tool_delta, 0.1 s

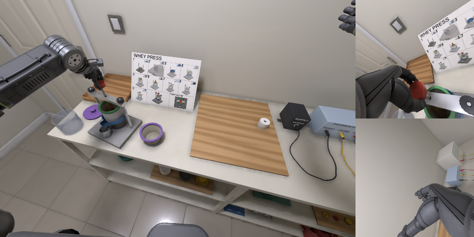R 335 50 369, -24 0 97, 92 33 23, 81, tips 13 -10 103, 18 89 104, 3 90 105, -11 90 102, -24 88 86. L -333 352 503, 2 100 1, 26 0 -96, 38, tips 13 -14 104, 20 -64 105, 5 -64 105, -9 -36 47, -18 -35 43. Base. Camera 1494, 0 75 66, 100 0 0

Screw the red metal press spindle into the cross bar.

R500500500 L500500506500501500486t501487498i500505499m500508498r500500500l500500500 B500500500
